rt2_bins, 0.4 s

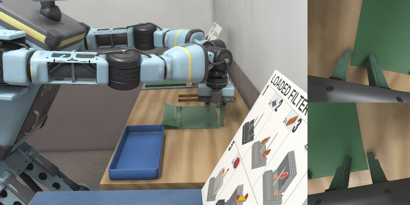R 661 -50 13, -5 1 -100, 100 -1 -6, 33. L 662 152 13, -5 0 -100, -100 0 5, 31. Base. Camera 598 -1193 413, -11 96 -27, 99 10 -6

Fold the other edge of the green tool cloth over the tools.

0 126 128 128 128 128 128 200 127 128 126 128 128 128 199 128 128 128
